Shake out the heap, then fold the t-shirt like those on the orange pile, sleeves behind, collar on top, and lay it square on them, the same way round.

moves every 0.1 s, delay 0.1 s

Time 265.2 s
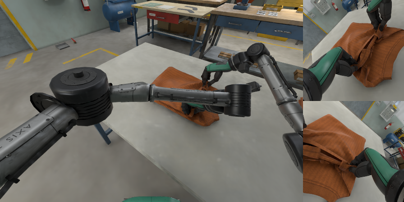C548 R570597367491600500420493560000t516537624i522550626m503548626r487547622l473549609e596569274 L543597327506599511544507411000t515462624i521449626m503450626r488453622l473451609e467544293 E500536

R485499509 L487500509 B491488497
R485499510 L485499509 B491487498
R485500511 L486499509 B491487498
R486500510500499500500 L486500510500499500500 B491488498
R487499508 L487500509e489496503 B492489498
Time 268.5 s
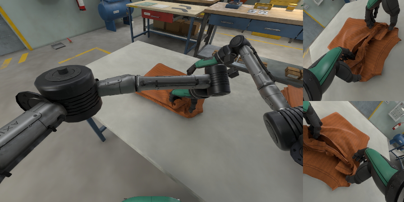C548 R562597373497600494415500552065t515507624i521587625m504587625r487588622l473589609e586562284 L536596334508600500549496413065t515493625i521413625m504413625r488413622l473411609e462544295 E500536

R504500497 L504500497
R504500497 L504500497
R504499498 L504499498
R504499498 L504499498
R505499497 L505499498
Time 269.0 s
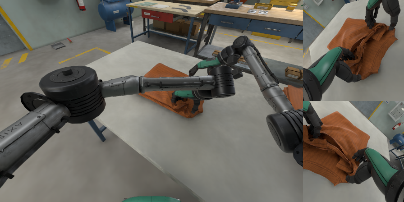C548 R565597372497600494415500552065t515507624i521587625m504587625r487588622l473589609e588563283 L539596332508600500549496413065t515493625i521413625m504413625r488413622l473411609e464544294 E500536

R505500497 L505500497
R505501497 L504500497501500501500
R503502498501500503500 L503501498504500502500
R501502499503500505500 L502502499506500503500
R501503499504500506500 L501503498508500504500
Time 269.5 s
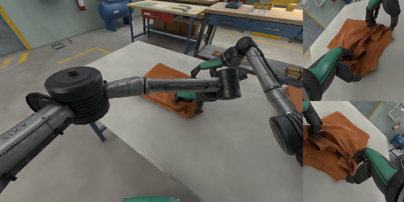C548 R567597371494600495415497552065t515507624i521587625m504587625r487588622l473589609e590565281 L541597332506600504549500413065t515493625i521413625m504413625r488413622l473411609e467544294 E500536

R501503499504500506500 L500504498508499505500
R501503499504500506500 L501504498508499505500
R501503499503500506500 L501503499508500505500
R501502500502500504500
L499500500502500501500
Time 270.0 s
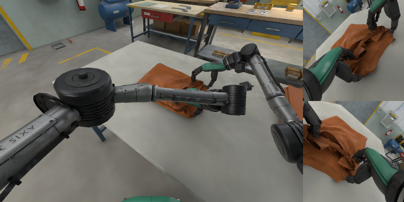C548 R567599371483599502416485551065t515507624i521587625m504587625r487588622l473589609e591568278 L541599331498598518549517414065t515493625i521413625m504413625r488413622l473411609e471544292 E500536

L499500500
hold
hold
R500499499t500498500i500501500m500502500r500502500l500501500 L500499498t500503500i500497500m500498500r500497500l500497499e499505500
R501498499501500501500t500493500i500507500m500508500r500507500l500506498 L499498497501500500500t500508500i500492500m500493500r500492500l500493498e499506500
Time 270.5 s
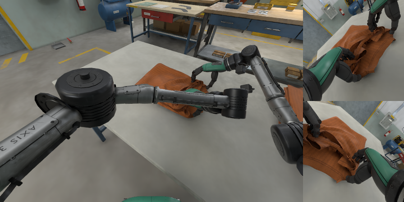C548 R567599371483598502416484551065t515506624i521587625m504587625r487588622l472590609e591568278 L541598331497598519549518415066t515493625i521413625m504413625r488412622l473411609e471545292 E500536

R501498498501500502500r500507500l500506498 L499498497502500501500i500493500e499507499
R501497498501500502500 L499498497e500505499
R501498498501500502500t500498500 L500498497501500501500e500504499
R502498499501500502500 L499498497502500501500
R502498499501500502500 L499498497
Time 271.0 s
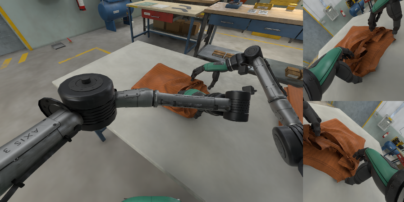C548 R567598370479598504416480551079t515500624i521594625m504594625r487595622l472595607e592569277 L540597330496598521549521415080t515501625i521406625m504406625r487405622l473406607e470547292 E500536

R501498498501500502500 L499499498501500501500
R500501498 L500502499
R500503499 L500505499
R500505500 L500506499
R500505500 L500505500e500507498
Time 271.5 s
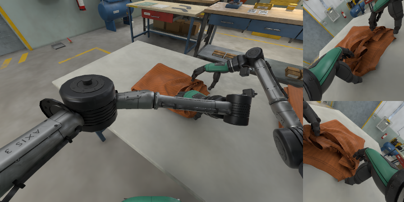C548 R567599370478597505417478551080t515499624i521594625m504594625r487595622l472595607e592570276 L540599329495597522548522415080t515501625i521406625m504406625r487405622l473406607e471548292 E500536

R500503500 L500503500
hold
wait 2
R499501500 L500501500
R499502500 L500502500
R499504500 L500504500
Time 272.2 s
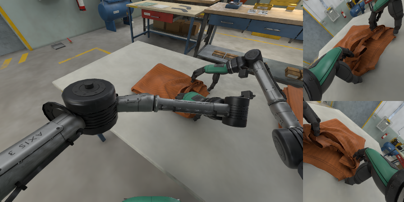C548 R567600370478597505417478551080t515499624i521594625m504594625r487595622l472595607e592571276 L540600329495597522548522415080t515501625i521406625m504406625r487405622l473406607e471550291 E500536

R499505500 L500504501
R499505500 L500505501
hold
L500504500
L499504500501500501500
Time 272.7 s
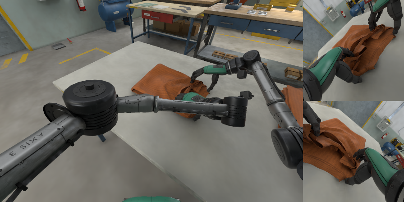C548 R567601370478597505416479551080t514499624i521594625m504594625r487595622l472595607e592571277 L540601330496597522548521415080t515501625i521406625m504406625r487405622l473406607e471550292 E500536

R500505500
hold
Rt501501501 L500504501
hold
Lt500500499
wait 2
